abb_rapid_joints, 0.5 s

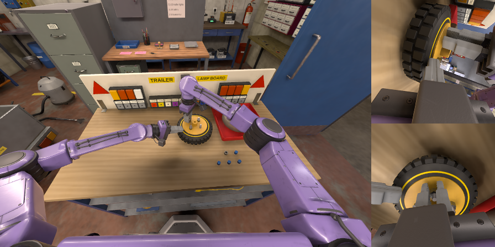R joints 85 6 101 55 -60 -118 28, 607 -20 74, 1 0 -100, 86 -50 0, 16. L joints 79 52 82 108 -50 -13 42, 541 22 67, 37 -86 -36, 14 -33 93, 0. Torso joints 735. Base. Head -1 48. Camera 129 0 569, 67 -1 -74, -1 -100 0
T_ROB_R: MoveAbsJ [85.4,6.3,101.0,55.2,-60.4,-117.5,27.6], vmax, fine, tool0;
T_ROB_R: g_MoveTo 16.0;
T_ROB_L: MoveAbsJ [79.0,52.2,81.9,107.9,-50.2,-12.9,42.2], vmax, fine, tool0;
T_ROB_L: g_MoveTo 0.0;
Set_torso [734.6];
Set_base [0.0,0.0,0.0];
Set_head [-0.8,48.1];

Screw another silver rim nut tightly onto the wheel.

T_ROB_R: MoveAbsJ [90.6,7.6,90.9,55.0,-54.0,-111.2,98.7], vmax, fine, tool0;
T_ROB_R: g_MoveTo 0.0;
T_ROB_L: MoveAbsJ [79.6,52.0,80.6,107.4,-50.7,-13.1,42.9], vmax, fine, tool0;
T_ROB_L: g_MoveTo 0.1;
Set_torso [735.5];
